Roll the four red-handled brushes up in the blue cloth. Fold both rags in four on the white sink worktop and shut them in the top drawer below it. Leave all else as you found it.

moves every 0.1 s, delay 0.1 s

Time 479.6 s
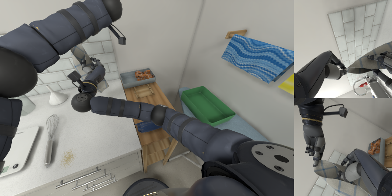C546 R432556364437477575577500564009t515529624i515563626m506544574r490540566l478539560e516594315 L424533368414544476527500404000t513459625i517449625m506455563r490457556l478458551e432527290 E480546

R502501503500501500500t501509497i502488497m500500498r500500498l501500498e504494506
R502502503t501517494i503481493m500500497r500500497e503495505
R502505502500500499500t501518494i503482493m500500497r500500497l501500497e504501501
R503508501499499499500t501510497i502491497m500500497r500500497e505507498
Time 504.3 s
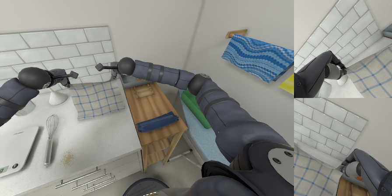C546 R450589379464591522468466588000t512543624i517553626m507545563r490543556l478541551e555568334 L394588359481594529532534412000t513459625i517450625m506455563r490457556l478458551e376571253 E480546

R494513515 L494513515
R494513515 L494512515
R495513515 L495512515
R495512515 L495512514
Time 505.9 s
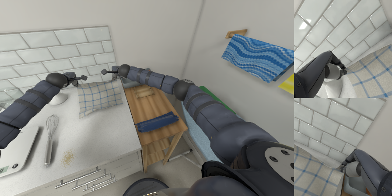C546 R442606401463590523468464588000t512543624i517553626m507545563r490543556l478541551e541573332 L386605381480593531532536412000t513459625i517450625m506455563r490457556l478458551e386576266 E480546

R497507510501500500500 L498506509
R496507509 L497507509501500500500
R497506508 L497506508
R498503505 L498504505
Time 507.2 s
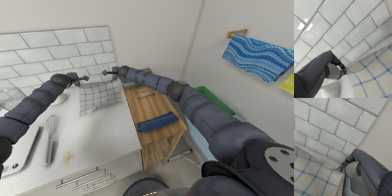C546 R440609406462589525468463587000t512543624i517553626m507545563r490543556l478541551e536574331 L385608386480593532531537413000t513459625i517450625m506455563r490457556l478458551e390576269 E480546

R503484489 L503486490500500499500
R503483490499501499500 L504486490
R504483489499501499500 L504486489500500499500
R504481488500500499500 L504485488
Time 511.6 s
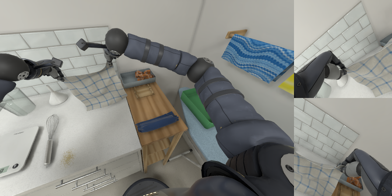C546 R453563371474593526468467589000t512543624i517553626m507545563r490543556l478541551e551552335 L397572353491594534532535412000t513459625i517450625m506455563r490457556l478458551e373566249 E480546

R498503503 L497501503
R495506507500500501500 L494503506e500497501
R493509508 L492505508499500501500
R493509508500499501500e497502501 L491505508
R492509508500499502500 L491505508
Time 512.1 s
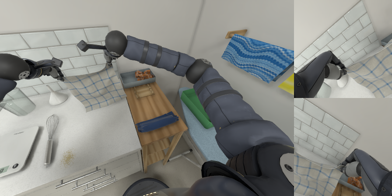C546 R451565374473593526468466589000t512543624i517553626m507545563r490543556l478541551e549553335 L395573355491594533532534412000t513459625i517450625m506455563r490457556l478458551e373565249 E480546

R492509509 L491505508500500501500
R492510509500500501500 L491505509
R491510510500499501500 L490506510500499501500
R491511512500499502500 L490507511
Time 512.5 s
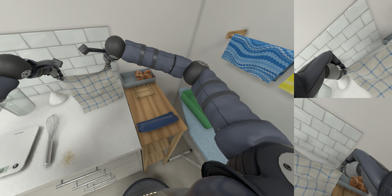C546 R447570378471592525468466588000t512543624i517553626m507545563r490543556l478541551e547555335 L391575359490594533532534411000t513459625i517450625m506455563r490457556l478458551e373566251 E480546

R491512512 L491507512500500501500
R492514512500500502500 L492509512500500502500
R493515513 L494511513
R494516514500499501500 L495513514499499501500
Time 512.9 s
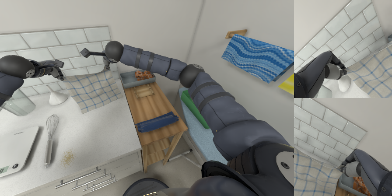C546 R443576383469592525468465588000t512543624i517553626m507545563r490543556l478541551e543559335 L387580364488594532531534411000t513459625i517450625m506455563r490457556l478458551e376567254 E480546

R495517514499499502500 L495513515499499502500
R496517515 L495513515
R496517515500500502500 L495513515500499502500
R495517514500499502500e495504499 L495514514
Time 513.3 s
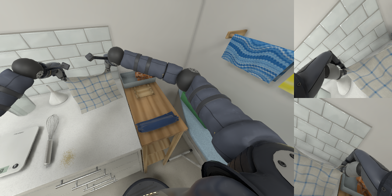C546 R441582389467591523468466588000t512543624i517553626m507545563r490543556l478541551e542562334 L385585370486594531532534411000t513459625i517450625m506455563r490457556l478458551e378568258 E480546

R495517514e493503499 L496514514500499501500
R497516515500500501500 L496514514501499502500
R497517514501500502500 L497513514
R497516514 L497513512502500501500
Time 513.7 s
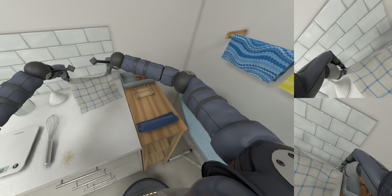C546 R439590396464591523468465588000t512543624i517553626m507545563r490543556l478541551e538566333 L382592377483594531532535412000t513459625i517450625m506455563r490457556l478458551e383571263 E480546

R497514513502500501500 L498512512502500501500
R498513512502500501500 L498512511502500501500
R498513511 L499511511502500501500
R498512511501500501500 L499510510
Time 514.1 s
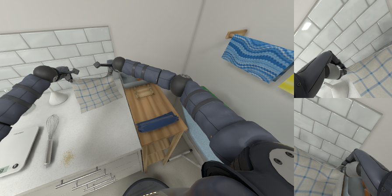C546 R437596401463589525468463587000t512543624i517553626m507545563r490543556l478541551e536568332 L381596382482593533531537413000t513459625i517450625m506455563r490457556l478458551e385573265 E480546

R498511511502500501500 L498510509501500501500
R498510510502500501500 L498509508502500501500
R499510509502500501500 L498509508
R499509509 L499507508501500501500
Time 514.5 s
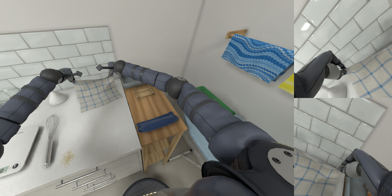C546 R436601406462588527469460586000t512543624i517553626m507545563r490543556l478541551e532571331 L380601386481592535531539413000t513459625i517450625m506455563r490457556l478458551e389575269 E480546

R499508508501500501500 L499507507
R499505504 L499504504501500501500
R500502501
hold
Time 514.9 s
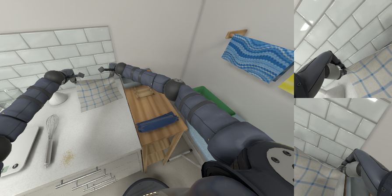C546 R436604409461588528469459586000t512543624i517552626m507545563r490543556l478541551e530571330 L380604389480591535531540414000t513459625i517450625m506455563r490457556l478458551e390575270 E480546

hold
hold
hold
hold
R500503498501498500500 L502502496501498500500e497500497
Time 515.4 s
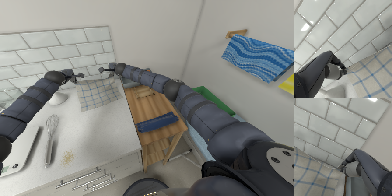C546 R436604409461588528469459586000t512543624i517552626m507545563r490543556l478541551e530572330 L380603389480591536530541414000t513460625i517450625m506455563r490457556l478458551e390575270 E480546

R501506496502496501500 L503505492501497500500
R502508495502496501500 L503506489501497500500
R503507494502496501500 L503506488502497500500
R503506493503497501500 L504505488502497501500
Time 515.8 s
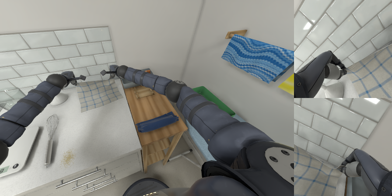C546 R436607407458586528465456583000t512543624i517552626m507545563r490543556l478541551e533574330 L381606385478590537534543416000t513460625i517450625m506455563r490457556l478458551e388578266 E480546

R504506492503498501500 L506506487502497501500
R505506490503497501500 L507505486503497501500
R507505489503497502500 L508505484503498501500
R508506488503497502500 L508505483503498501500
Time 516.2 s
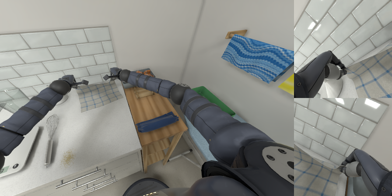C546 R438610404456585530463452580000t512543624i517552626m507545563r490543556l478541551e537578330 L383608380475589539537546419000t513460625i517450625m506455563r490457556l478458551e386581263 E480546

R508506487503497502500e518509500 L509506483503497502500
R507507487503498501500 L509507483503497502500
R507508487502499501500 L510507483503497501500e496508488
R507508488502499501500 L509508483502498501500
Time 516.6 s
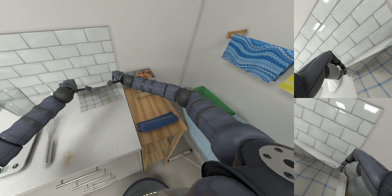C546 R441612398453582532461448576000t512543624i517552626m507545563r490543556l478541551e545582330 L387610372472586542538551423000t513460625i517450625m506455563r490457556l478458551e384586257 E480546

R507508488 L508510484502499501500
R506507489501499501500 L508510485502499501500
R505507489501499501500 L508510486502499501500
R506507490502500501500 L507509487
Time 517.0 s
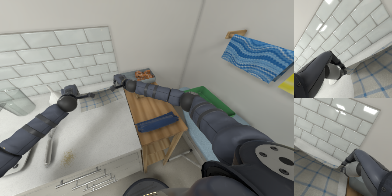C546 R444616393451581533461446574000t512543624i517552626m507545563r490543556l478541551e551589327 L391615365469584545539554426000t513460625i517450625m506455563r490457556l478458551e383591251 E480546

R506506491502500501500 L507508489501500501500
R505505491 L506507490502500501500
R504505492501499501500 L506508490
R504505493 L505507490501499501500
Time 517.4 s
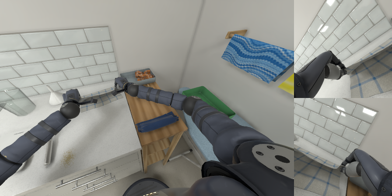C546 R446618390450580535462444573000t512543624i517552626m507545563r490543556l478541551e554592326 L393618361468583546539556427000t513460625i517450625m506455563r490457556l478458551e382593248 E480546

R504504494501500500500 L505506492
R502503496501500500500 L503504495501500500500
hold
hold
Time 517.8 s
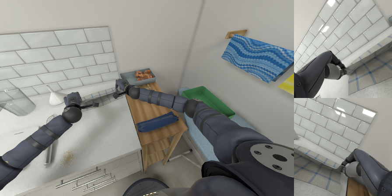C546 R447620388450579536461443572000t512543624i517552626m507545563r490543556l478541551e556595324 L395620358467582547539557428000t513460625i517450625m506455563r490457556l478458551e382595245 E480546

R500500500
hold
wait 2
R501502498 L501502498e498498500
R502504496 L502504496
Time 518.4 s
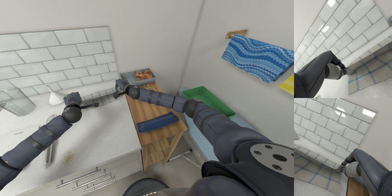C546 R447620388450579536461443572000t512543624i517552626m507545563r490543556l478541551e556595324 L395620358467582547539557428000t513460625i517450625m506455563r490457556l478458551e382595245 E480546

R503507495 L502506495501500501500
R504507495501500501500 L502507495
R504508495 L503509494501500501500
R504509495 L503509494
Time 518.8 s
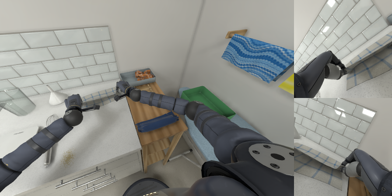C546 R448623385449578536462442572000t512543624i517552626m507545563r490543556l478541551e558598322 L396623356467581548538558428000t513460625i517450625m506455563r490457556l478458551e382596243 E480546

R504509495 L503509494
R504508495 L502508495
R503507496 L502507495
R502506497e502502498 L502506496
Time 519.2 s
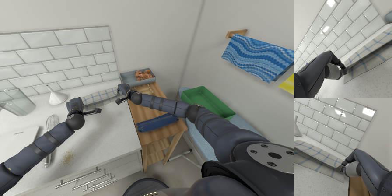C546 R450626383449578536462442572000t512543624i517552626m507545563r490543556l478541551e559600320 L397626354466581548538559428000t513460625i517450625m506455563r490457556l478458551e383598242 E480546

R501504498e501501499
Re501500499
R500500499
hold
hold
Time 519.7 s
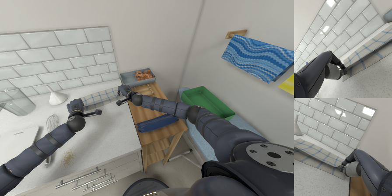C546 R450628383449578536462442572000t512543624i517552626m507545563r490543556l478541551e560601320 L397628353466581548538559428000t513460625i517450625m506455563r490457556l478458551e383598241 E480546

R500500500 L501500498
R501501499501500500500 L501501497
R501502499 L501501496
R501502499 L502501496
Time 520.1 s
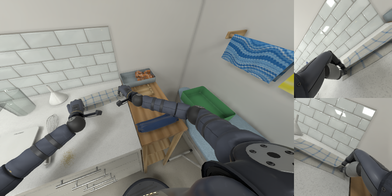C546 R451628382449578537462441571000t512543624i517552626m507545563r490543556l478541551e560601319 L398628352466581548538559428000t513460625i517450625m506455563r490457556l478458551e383598241 E480546

R501501499500501501500 L502501496
R501501499 L502501497
R500501499 L501501498
hold
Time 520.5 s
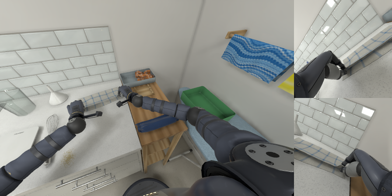C546 R451629382449577537463441572000t512543624i517552626m507545563r490543556l478541551e560603318 L399628351466581548538559428000t513460625i517450625m506455563r490457556l478458551e383599240 E480546

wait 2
R501501497 L501501498500501500500
R502501493500501500500 L501502496
R503502491 L501502495500502500500
R503503491500502499500 L501503494500502500500
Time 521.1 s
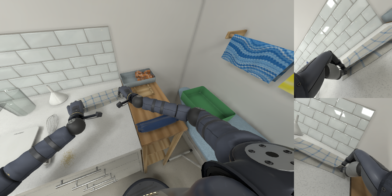C546 R451629380449577538464441572000t512543624i517552626m507545563r490543556l478541551e561604317 L399628350467581549537559428000t513459625i517450625m506455563r490457556l478458551e382599239 E480546

R502505491500502499500 L502503494500502500500
R502505489500502500500 L502504494500502500500
R503506488500502500500 L502504493500503500500
R504508487500503499500 L502505493
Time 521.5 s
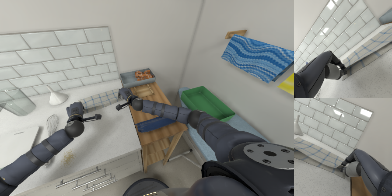C546 R452629377450577540465440572000t512543624i517552626m507545563r490543556l478541551e562606316 L400628348468580550535559428000t513459625i517450625m506455563r490457556l478458551e381598237 E480546

R504509487499503499500 L502506492499503500500
R503510486499503500500 L502506492499503500500
R504511486 L502507492499503499500
R504511486498502499500 L502507493499503499500
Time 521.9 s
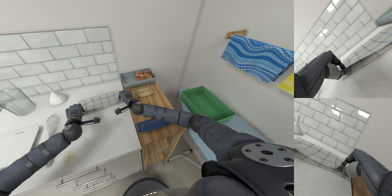C546 R454629372452577542468440573000t512544624i517553626m507545563r490543556l478541551e563609313 L400629345470580552532560426000t513459625i517450625m506455563r490457556l478458551e379598234 E480546

R504512488498503498500 L501507493
R503513489 L502508493499502500500
R503513489498502499500 L501508494499502500500
R503513490498502499500 L501508495499502500500
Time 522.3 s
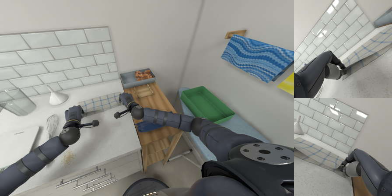C546 R455629367453577544470440574000t512545624i516554626m507545563r490543556l478541551e564612310 L401629342472580553529560426000t513458624i517450625m506455563r490457556l478458551e378597231 E480546

R503513491498502499500 L501508495499502499500
R502513492498502499500 L501508495498502499500
R501513495 L501508497
hold
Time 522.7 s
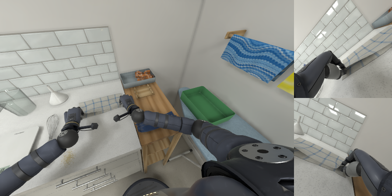C546 R457630363454576545473439575000t511546623i516554626m507545563r490543556l478541551e565614308 L402629340473580554527560425000t513458624i517450625m506455563r490457556l478458551e377596228 E480546

hold
R500513500
R500512500t506520491 Lt505477490
R500509500t505511495i503482493m500499502r500499502l500499501 L500506500t504485494i502515493m500500502r500501502l500501501
R500507500t504495499i500499498m500499506r500499504l501499503 L500505501t503501499i499498499m500501506r500501504l501502505
R499505501t503483501i498511499m500498508r500497507l501498507 L500504502t501513500i496487500m500503509r500504507l500501505
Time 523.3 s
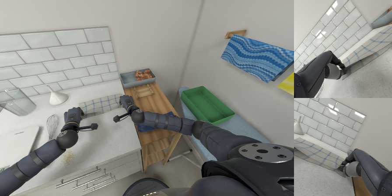C546 R457629362454577545473440575000t512546623i517554626m507545563r490543556l478541551e565614308 L402629339473580553527559424000t514458624i519449626m506455563r490457556l478458551e377596228 E480546

R498505502t504481502i498512499m500499508r500498507l500499504 L500503503t500516500i494485499m500501508r500502507l501501507
R498503503t504478503i498511499m500500503r500499505 L498501503t501518501i496487499m500499505r500501505
R498503503t502478504i499504500m499500502l500500502 L498500503t502518502i499495500m500499502r500499503l501501503
R497503503t501478503m499501502r500500502l501499503 L498501503t501518503m500500501r500500502
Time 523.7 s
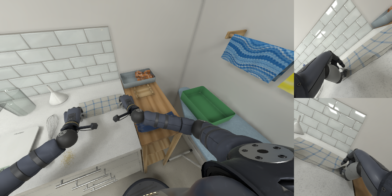C546 R457629362455577544472440575000t516540621i515566625m507543572r490540564l478539557e565613308 L402628340473581553527559424003t514463622i515434625m506457573r490460564l479461559e377596228 E480546

R497504502t500478503i500499500l500500502 L498502504t501516503i500502501r500500501
R497504502t499478503l500500501 L498502503t500516503
R497505502t499479503 L498503503i500501500
Rt498480503i500499500 Lt500514502
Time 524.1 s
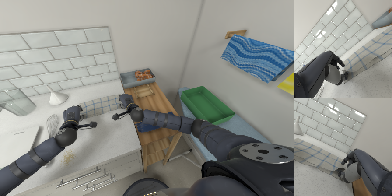C546 R456628364455577544473441576009t517531622i515567625m506544574r490540566l478539559e564613309 L401627341474581553527559424011t515471623i515434626m507457574r490460566l479461560e376595229 E480546

Rt498481503
Rt498481503 Lt500512502
Rt498481503
Lt500511502
Rt498481503
R499508500 L499506500
R500509497t498481503 L500506497
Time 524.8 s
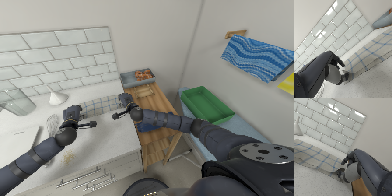C546 R456627364454577544473440575011t516529624i515566625m506544574r490540566l478539559e564613309 L401627341474580553527559424012t516473624i515434626m507457574r490460566l479461560e376595229 E480546

R501509493 L502506493t499511502
R503508489t497480502 L503505490
R504507488t497479501 L504504489
R504506488t496479501e506502497 L504503488
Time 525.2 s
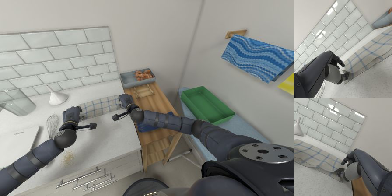C546 R457627361454577544473440575010t516530625i515566625m506544574r490540566l478539559e566614307 L402627338474580553527559424011t515472625i515434626m507457574r490460566l479461560e376595226 E480546

R504504488t496479501 L504501488
R504502488 L504498488
R504499488 L504495489
R504495489 L504492490t500506501
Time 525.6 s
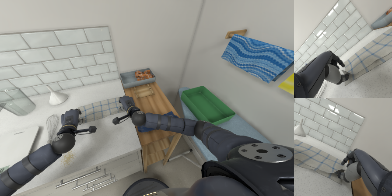C546 R459626356454577544473441576015t515525625i515566625m506544574r490540566l478539559e567614307 L404625333474581553527559424016t515476626i515434626m507457574r490460566l479461560e375594224 E480546

R503492490t497488500 L504489491t500502500
R503491492t498494500 L503488493t500493499e495492497
R503490494t500503500 L502489493t500491498
R502490495t502514499 L502490494t500492499
